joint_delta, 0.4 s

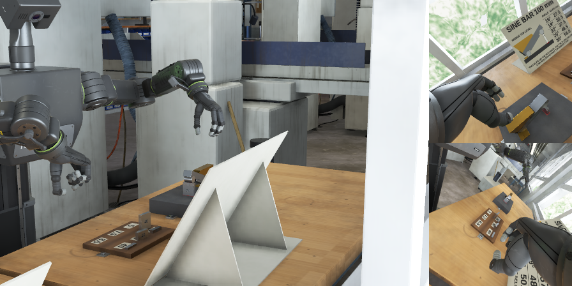R joints 83 65 -76 102 123 -77 -60, 453 -219 176, -1 5 -100, -10 99 6, 11, tips 15 22 91, 14 56 91, 6 36 62, -8 33 55, -18 33 50. L joints 116 110 -99 131 90 -68 28, 369 375 206, 1 -25 -97, -100 -1 0, 34, tips 13 -16 105, 17 -63 106, 3 -62 105, -10 -63 102, -23 -65 92. Torso joints 742. Base. Camera 1404 -1067 525, -56 81 -19, 82 57 -1

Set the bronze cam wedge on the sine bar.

done
